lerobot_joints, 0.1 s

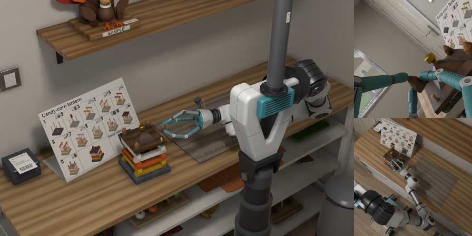R joints 26 43 -73 112 -9 20 -144, 410 137 221, 16 99 5, 18 3 -98, 21, tips 0 -15 199, 16 9 199, -15 9 199. Torso joints 431. Base. Camera -1100 1053 1482, 69 -45 -57, -54 -84 0
{"j1.pos": 26.0, "j2.pos": 43.3, "j3.pos": -73.0, "j4.pos": 111.6, "j5.pos": -9.5, "j6.pos": 19.9, "j7.pos": -144.4, "grip.pos": 12, "thumb_x.pos": 0.0, "thumb_y.pos": -15.0, "thumb_z.pos": 198.9, "index_x.pos": 15.7, "index_y.pos": 9.0, "index_z.pos": 199.5, "middle_x.pos": -15.1, "middle_y.pos": 8.7, "middle_z.pos": 199.2, "t1.pos": 430.8, "forward.pos": 0.0, "left.pos": 0.0, "turn_left.pos": 0.0}

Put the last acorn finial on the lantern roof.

{"j1.pos": 18.0, "j2.pos": 37.6, "j3.pos": -68.0, "j4.pos": 108.0, "j5.pos": -5.1, "j6.pos": 23.9, "j7.pos": -147.0, "grip.pos": 3, "thumb_x.pos": 0.0, "thumb_y.pos": -12.8, "thumb_z.pos": 197.8, "index_x.pos": 7.7, "index_y.pos": 6.9, "index_z.pos": 197.4, "middle_x.pos": -6.3, "middle_y.pos": 6.4, "middle_z.pos": 196.3, "t1.pos": 430.8, "forward.pos": 0.1, "left.pos": 0.0, "turn_left.pos": 0.0}
